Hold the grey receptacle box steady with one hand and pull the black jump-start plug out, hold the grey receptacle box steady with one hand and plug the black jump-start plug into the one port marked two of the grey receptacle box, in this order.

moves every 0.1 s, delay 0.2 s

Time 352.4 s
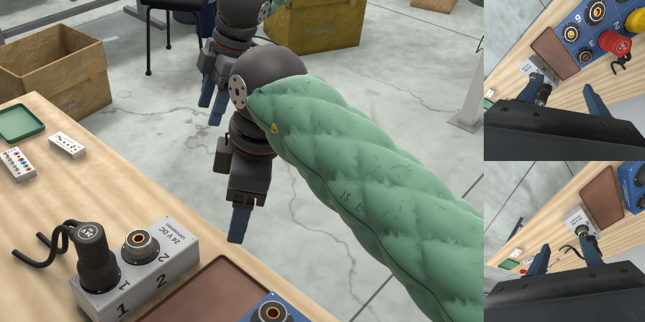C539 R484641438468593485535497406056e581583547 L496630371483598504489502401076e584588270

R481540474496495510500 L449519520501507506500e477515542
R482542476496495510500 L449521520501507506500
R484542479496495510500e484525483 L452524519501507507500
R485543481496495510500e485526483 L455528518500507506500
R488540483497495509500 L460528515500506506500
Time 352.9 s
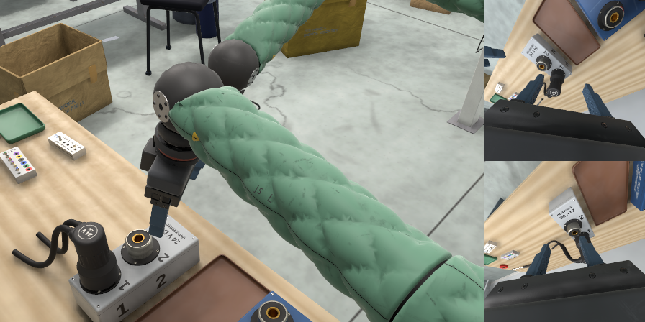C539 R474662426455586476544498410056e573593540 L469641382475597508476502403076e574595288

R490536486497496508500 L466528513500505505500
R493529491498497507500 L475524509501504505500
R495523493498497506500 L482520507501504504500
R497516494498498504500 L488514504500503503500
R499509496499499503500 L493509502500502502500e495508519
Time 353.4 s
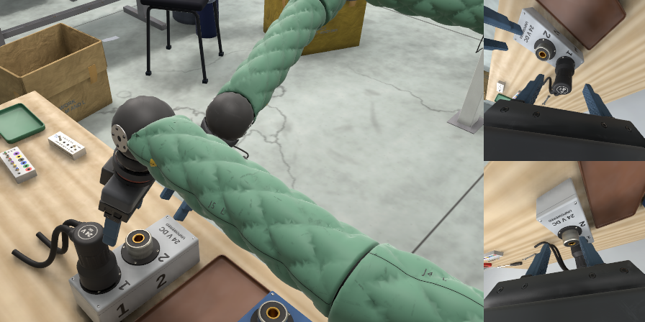C539 R468680420446578469550500414056e570604536 L452655389469595511467501405076e569604302

R501505497e496509493 L497504500e496506515
hold
hold
hold
hold
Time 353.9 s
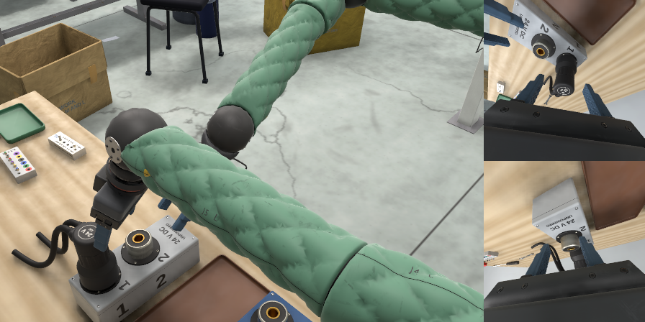C539 R467683419444576467551500414056e570606536 L450658389468594512466500406076e569605304

L501498500
hold
R502497499
R502496499 L502498499
hold
hold
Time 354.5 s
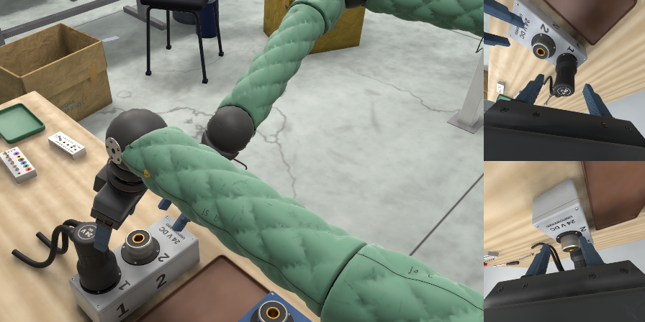C539 R467683419445577467551500414056e570606536 L450658390468594512466500406076e568605304

hold
R499501496 L499500499
R495504492 L495502499
R491508488500499500500 L489507500
R488512487e485509476 L485512500
R490517488e486510477 L482517502
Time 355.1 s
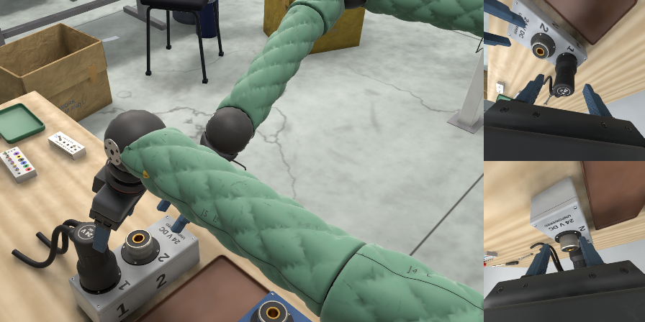C539 R466684417445577467551500414056e568607533 L448659390468594512466500406076e568606307

R493517492 L482519503
R498515496 L485519504
R501511498 L487515504500499501500
R502510499 L490513503
R502513499 L492511501
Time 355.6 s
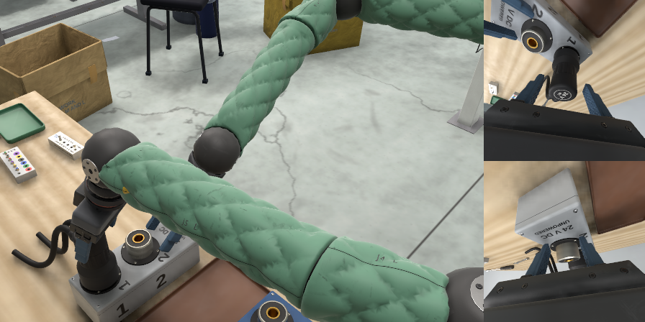C539 R461693413445577467552500415056e564610528 L438669392469594512466500406076e566612320

R502519499 L495508500
R502523499 L496506499
R502524499
L499501500
hold
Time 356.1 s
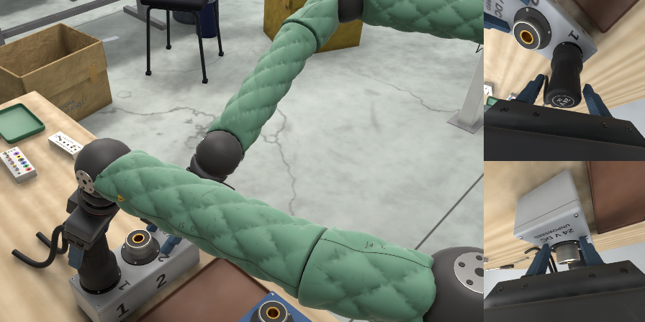C539 R461693413443574465552500415056e564612528 L435674392468594512466500406076e565615327

L500499499500500500460
L501499499500500500460
L501499499500500500460
L501499499500500500490
L501499499500500500490
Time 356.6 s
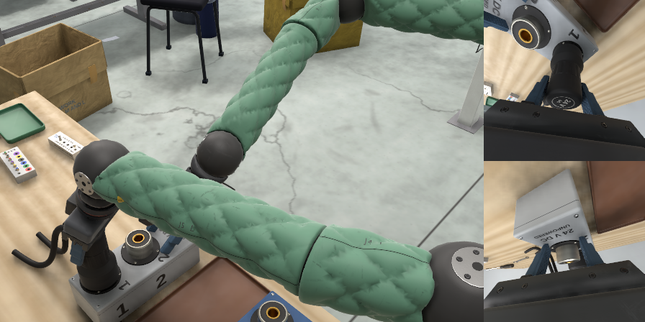C539 R461693413443574465552500415056e564613528 L435674393468594512466500406053e565616328

L501499499500500500490
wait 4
L501496499500508500500e499498511
L502493500500515500500
L502492500500520500500
L502491500500520501500
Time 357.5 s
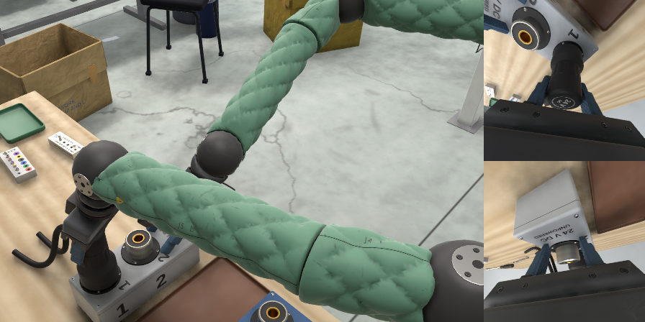C539 R461693413443574465552500415056e564612528 L435674393470594515458500409053e565615328

L503491500500521501500
L503491500500518501500
L502491499500505501500
L501491498500491501500
L501491497500483501500
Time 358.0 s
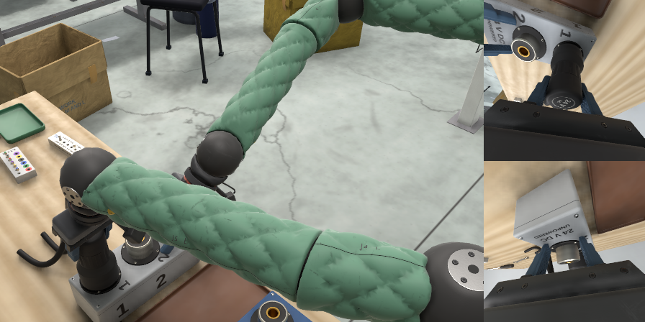C539 R461693413443574465552500415056e565612528 L435674394475594522435500424053e565617328

L500490497501481501500
L500490497501481501500
L501490497500481501500e498493512
L501491497500481501500
L501491497500481501500
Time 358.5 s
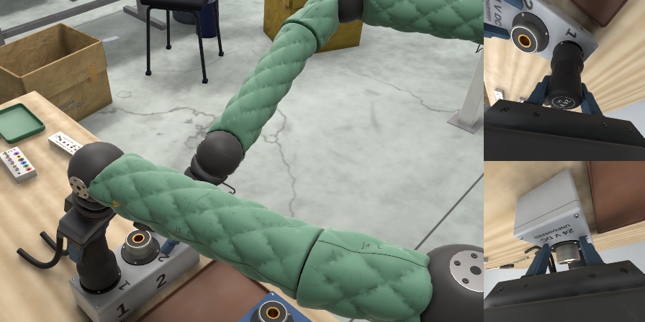C539 R461693413443574465552500415056e565612528 L435674393469594513461500408053e565615327

L501491497500481501500
L501491497500480501500
L501491497500481501500
L501491497500481501500
L502491497500481501500
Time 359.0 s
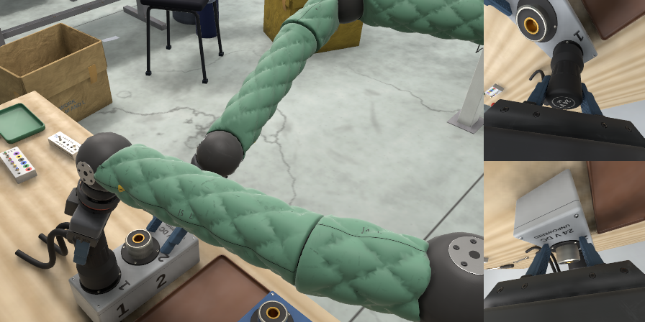C539 R461693413443574465552500415056e565612528 L434673392467594502493500400053e565613330

L502491497500480501500e500496524
L502491497500481501500e499496526
L502491497500483501500
L502491499500495502500
L502491500500508501500
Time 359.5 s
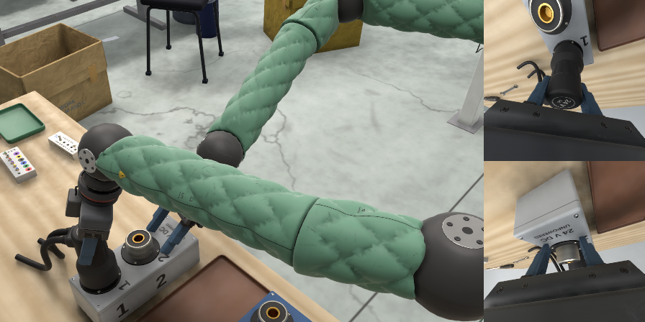C539 R461693413443574465552500415056e565612528 L434673391468594492525500403053e564611335

L502491500500517501500
L502491501500520501500
L502491501500520501500
L502491501499520501500
L502491501500520501500
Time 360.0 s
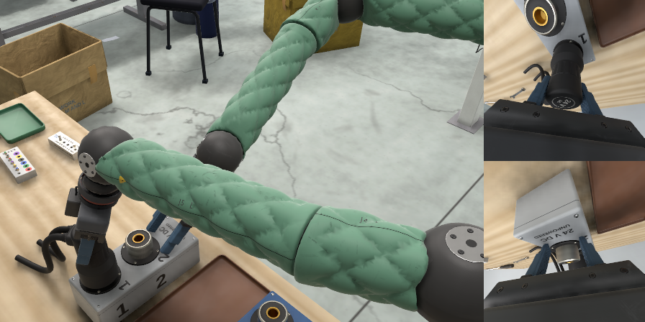C539 R461693413443574465552500415056e565612528 L434673392466594500502501400053e565612330

L502491501500520501500e499502507
L502491501500520501500e499500508
L503490501499520501500
L503490501500520501500
L503490500500520501500
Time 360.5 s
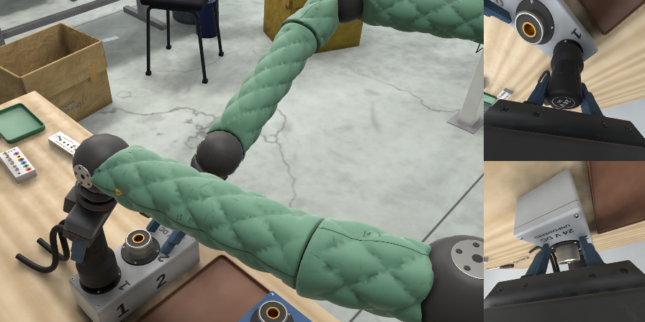C539 R461693413443574465552500415056e565612528 L434672393468594511469500405053e565613327

L503490500500519500500
L503491500500519501500
L503493500500519501500
R502524499 L503494500500517500500
L503495499500511500500
